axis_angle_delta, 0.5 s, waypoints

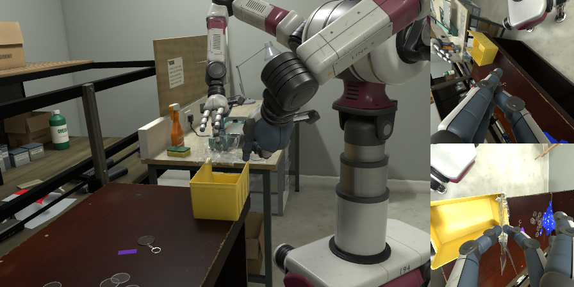R 411 -247 956, 29 53 -80, 61 55 58, 0, tips 0 -10 146, 23 91 138, 0 8 149, -23 91 138. L 541 169 1031, -17 -65 -74, 20 72 -67, 0, tips 0 -26 136, 23 -9 156, 0 -33 156, -23 -9 156. Camera 989 828 1292, -45 -85 -28, -88 48 -6

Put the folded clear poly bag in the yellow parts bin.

right position: -1.3 -1.6 0.0; rotation: -0.08 0.22 0.97 6.7; thumb: 0.0 0.7 -0.3; index: 0.0 0.1 0.0; middle: 0.0 -1.1 -0.5; ring: 0.0 0.0 0.0
left position: 0.0 0.0 0.0; thumb: 0.0 -0.5 -0.5; index: 0.0 -0.1 0.0; middle: 0.0 1.4 0.0; ring: 0.0 0.0 0.0
